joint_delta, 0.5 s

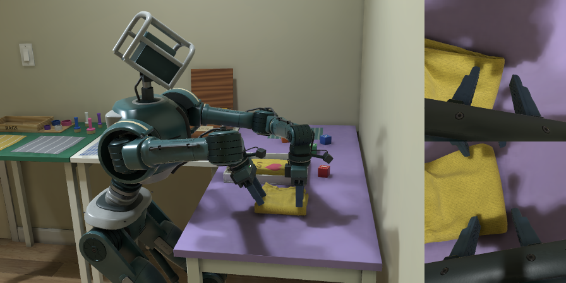R joints 101 16 -105 125 63 -83 110, 385 -7 833, 49 3 -87, 6 -100 0, 49. L joints 82 9 -78 74 80 -98 67, 505 -3 833, 0 -1 -100, 5 -100 1, 47. Torso joints 267. Base. Camera 646 -1453 1497, -26 92 -31, 96 26 -5

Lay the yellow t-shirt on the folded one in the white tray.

R480492482495473502517500 L492501478496499526499500 T499
